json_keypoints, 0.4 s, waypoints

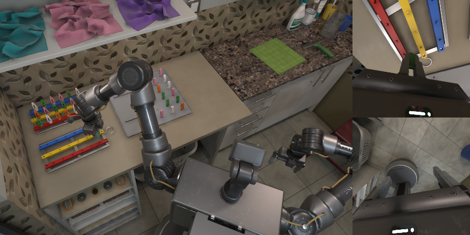R 387 -244 882, 0 0 -100, 0 -100 0, 110. L 192 635 926, 1 -1 -100, 97 24 0, 11. Base. Camera -297 114 1977, 56 16 -81, 34 -94 6
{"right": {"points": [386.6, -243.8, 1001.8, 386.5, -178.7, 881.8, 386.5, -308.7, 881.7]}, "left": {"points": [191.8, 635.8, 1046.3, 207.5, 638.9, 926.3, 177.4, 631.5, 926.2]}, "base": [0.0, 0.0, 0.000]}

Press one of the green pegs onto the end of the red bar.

{"right": {"points": [386.6, -244.1, 1001.8, 386.6, -179.0, 881.8, 386.6, -309.0, 881.7]}, "left": {"points": [68.9, 717.8, 1051.9, 76.9, 723.8, 931.9, 61.6, 711.0, 931.9]}}
